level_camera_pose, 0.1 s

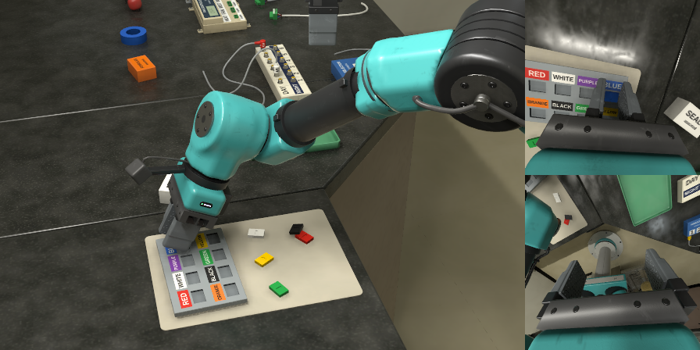R 79 488 1088, 0 100 0, 4 0 100, 94. L -139 730 893, -44 88 -15, -27 3 96, 23. Camera 1622, -1 57 82, 100 2 0
R520622522500600500504500600094 L465682473456588485473503596023

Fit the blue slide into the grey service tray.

L465683474456589486473503596019
